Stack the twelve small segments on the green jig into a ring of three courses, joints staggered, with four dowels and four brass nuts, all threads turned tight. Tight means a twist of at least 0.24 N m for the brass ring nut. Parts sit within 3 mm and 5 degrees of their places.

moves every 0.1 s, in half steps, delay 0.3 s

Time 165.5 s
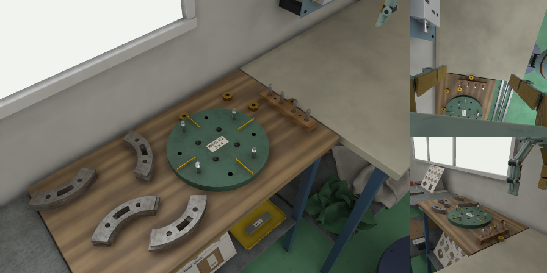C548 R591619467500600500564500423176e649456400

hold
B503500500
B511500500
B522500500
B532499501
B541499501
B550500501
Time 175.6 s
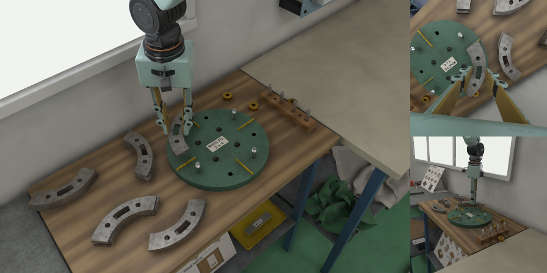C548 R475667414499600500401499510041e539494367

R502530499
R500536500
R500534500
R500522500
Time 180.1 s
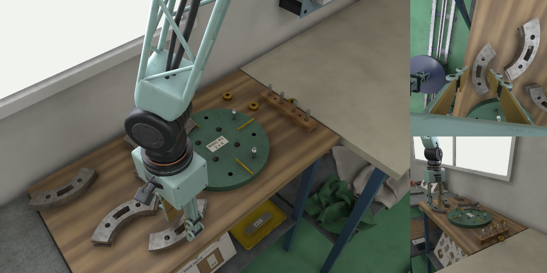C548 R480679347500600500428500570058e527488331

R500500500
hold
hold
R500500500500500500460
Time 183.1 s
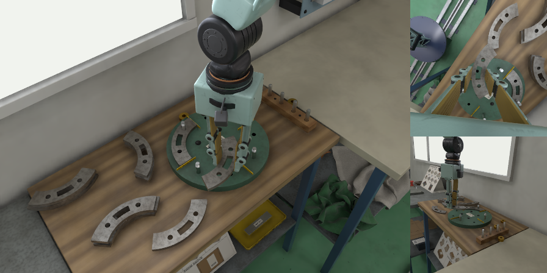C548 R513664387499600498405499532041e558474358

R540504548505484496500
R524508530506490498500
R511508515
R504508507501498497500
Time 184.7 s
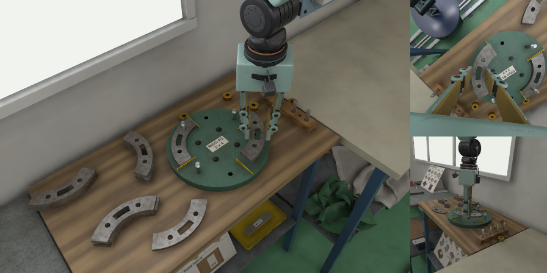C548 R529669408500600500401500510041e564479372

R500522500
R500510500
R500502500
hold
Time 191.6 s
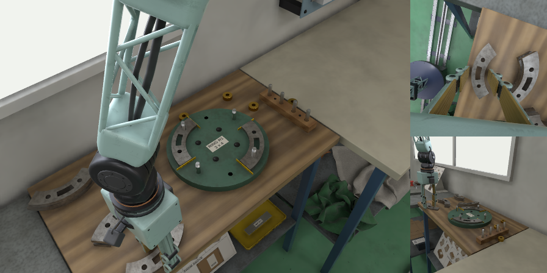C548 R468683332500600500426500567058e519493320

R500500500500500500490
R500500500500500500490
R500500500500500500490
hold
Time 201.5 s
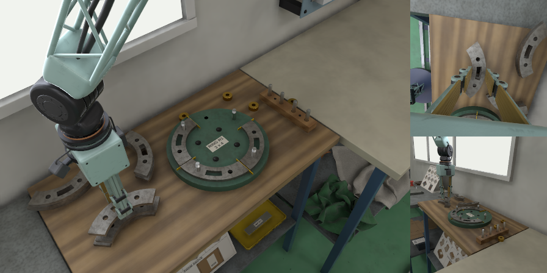C548 R445667358499600500439499579041e522494334

R575496598500526500500
R575498598501526497500
R575498598501526496500
R574498596501526496500
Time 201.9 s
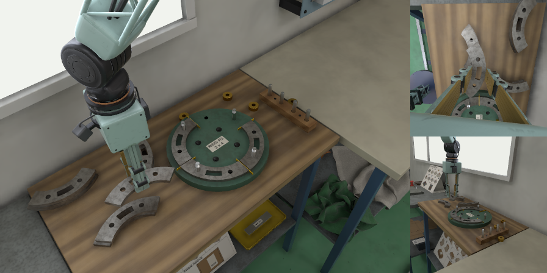C548 R458665376499600499453500588041e531490346

R575496598503528497500
R574496598503528497500
R574498596501526497500
R574498596501526497500
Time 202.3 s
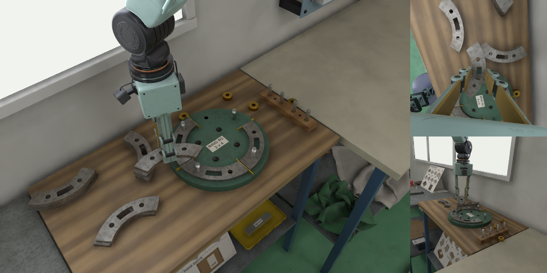C548 R474665398499600498472501596041e540489360

R574498596501526497500
R571496593503526497500
R560498580503522497500
R549500562504518499500
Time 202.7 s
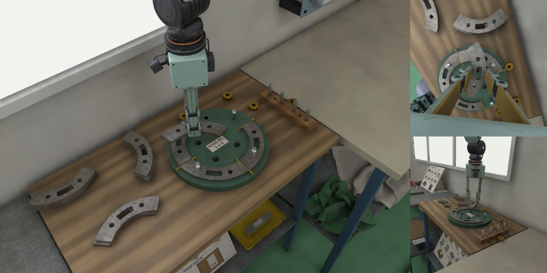C548 R490665419499600498492502600041e550489373

R533504544504512499500
R520508530501508497500
R509508514501504497500
R504506507
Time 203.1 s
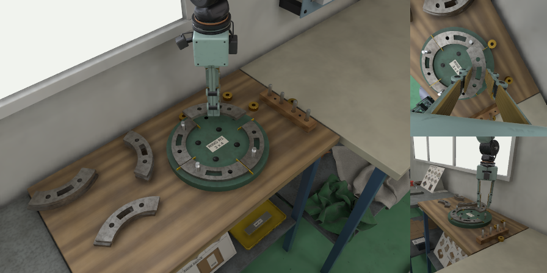C548 R503665435499600499508501600041e556490381

R501502502
hold
R499498498
hold
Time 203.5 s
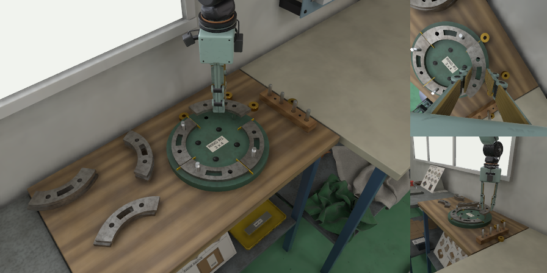C548 R505667438500600499511501599041e556491383

hold
R500504500
R500512500
R500524500
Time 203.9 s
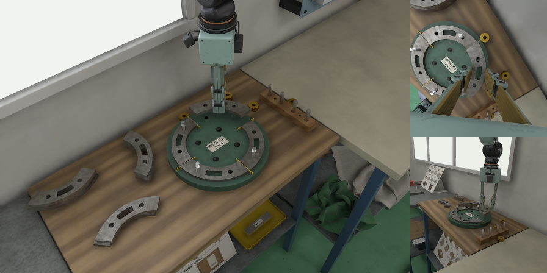C548 R505667438500600500510500599041e556491383

R500530500
R500534500
R500530500
R500522500
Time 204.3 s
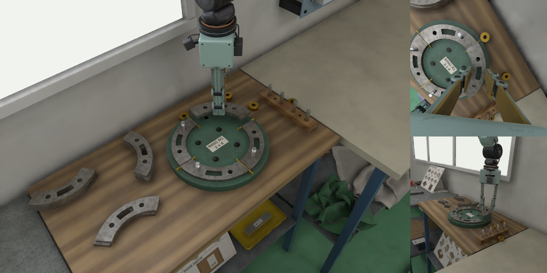C548 R505671438500600500510500599041e554495385

R500510500
hold
hold
R499502498500500500517
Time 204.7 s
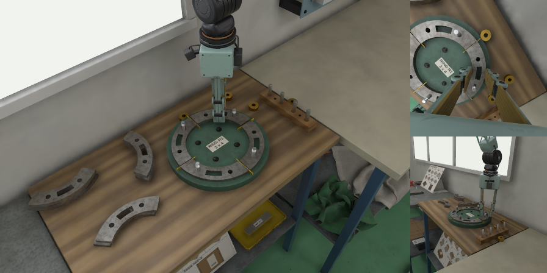C548 R505678438500600499510501599041e552498387

hold
hold
hold
R500498500
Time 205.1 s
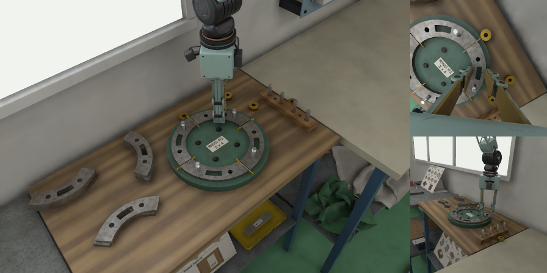C548 R505678438500600500510500599045e552498387

R501486502
R500472500
R496452495500498500500
R491440486500496500500
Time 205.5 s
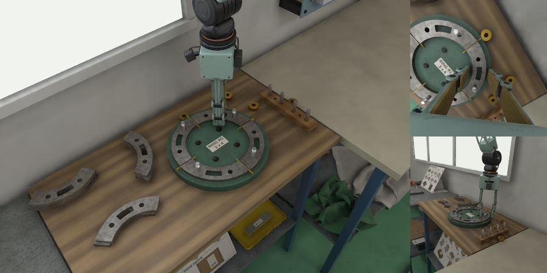C548 R505678438500600500510500599058e552497386

R477452465499490498500
R457476442499484498500
R435496420499478498500
R429498405500474500500
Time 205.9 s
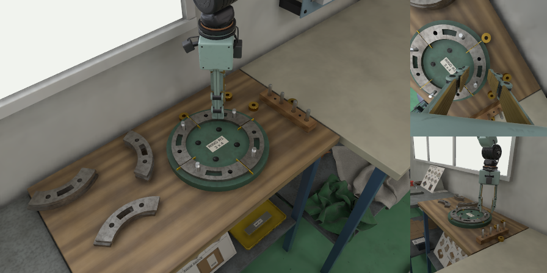C548 R503667436499600500508500600058e555490380

R425500400498472501500
R425502400498472501500
R422500398498472501500
R422500398498472501500
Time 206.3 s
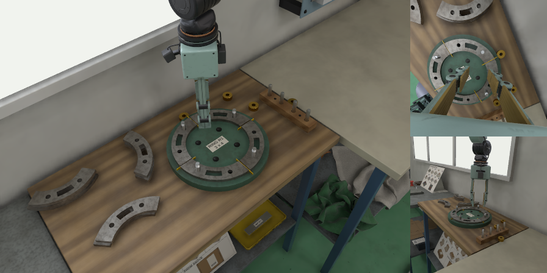C548 R490665418500600501491499600058e546489368

R422500398496472501500
R422500398497472503500
R422500398497472503500
R422500398497472503500
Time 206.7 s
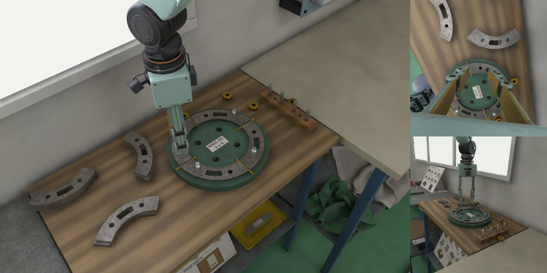C548 R473665396501600501470499595058e535490354

R423502400497474503500
R426504404496474501500
R437514417496476501500
R451528436497482503500
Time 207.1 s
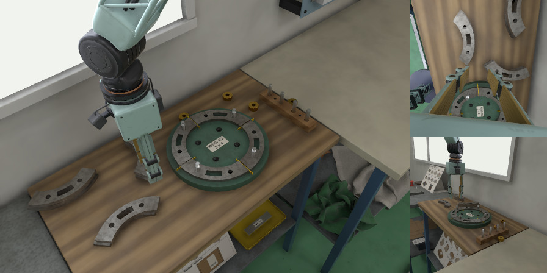C548 R456665374501600501451500587058e526492340

R472534463497490503500
R487534485
R495526497
R499514498
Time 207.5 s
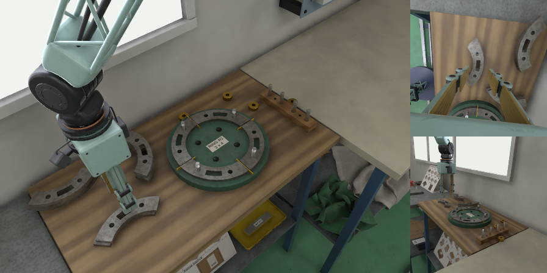C548 R444669357501600501438500578058e518498332

R500506500
hold
R501500502501500502500
hold
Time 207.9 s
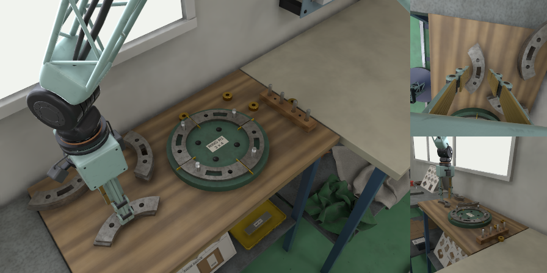C548 R443674356501600500437501578058e516500333

hold
R503512503
R508522506
R508530506
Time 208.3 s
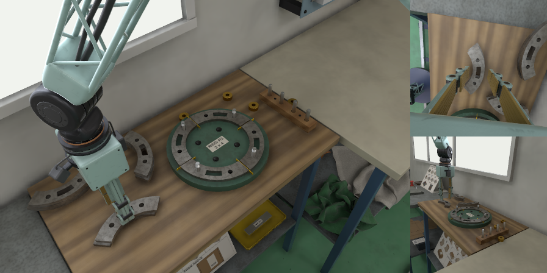C548 R443673357500600500437500578058e517500333

R506528505
R503522503
R501514502
hold
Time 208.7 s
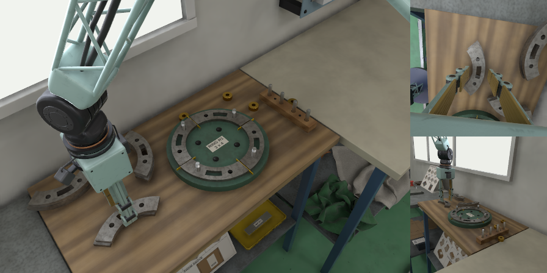C548 R444678357500600500437500578058e515503335

hold
hold
R500500500500500500460
R500500500500500500460
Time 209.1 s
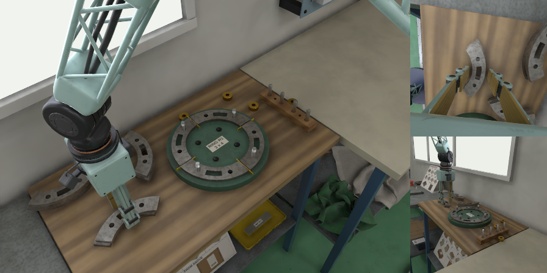C548 R444681358500600500437500578058e514504335

R500500500500500500460
R500500500500500500460
R500500500500500500490
R500500500500500500490
R500500500500500500490
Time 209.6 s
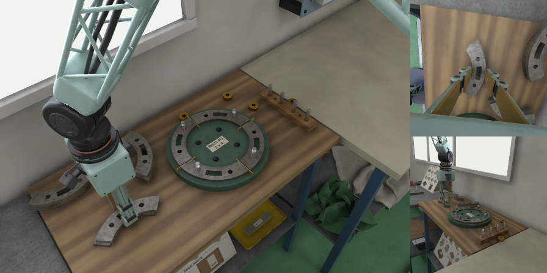C548 R444681358500600500437500578041e514504335

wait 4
R500488500
R500472500
R503446501
R505426509
R515430527
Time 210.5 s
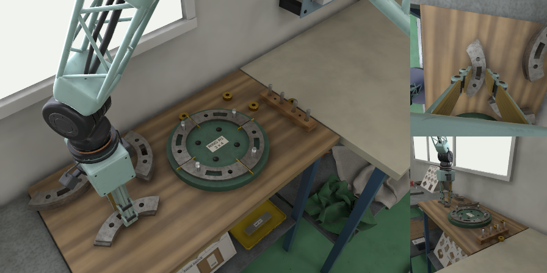C548 R444680358500600500437500578041e515502335

R526450551
R540476575
R551490595
R555498604
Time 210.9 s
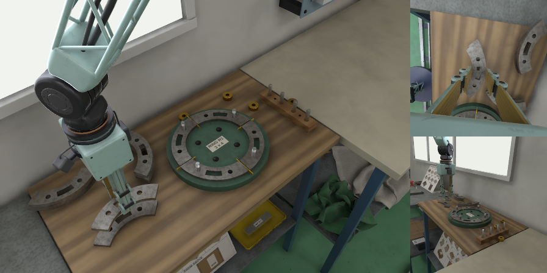C548 R447666362499600501437499578041e523494336

R558498606
R558496606
R558498606
R558498606
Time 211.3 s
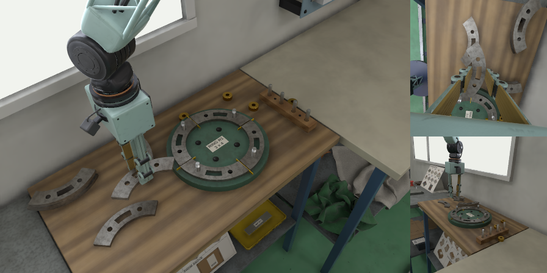C548 R458665382499600499437500578041e530492350

R558498606
R556498606
R555498602
R548498588
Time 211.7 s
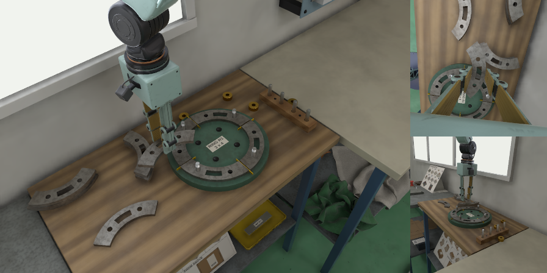C548 R470665405499600499437500578041e538493364

R538500570
R526504549
R516506531
R507508515
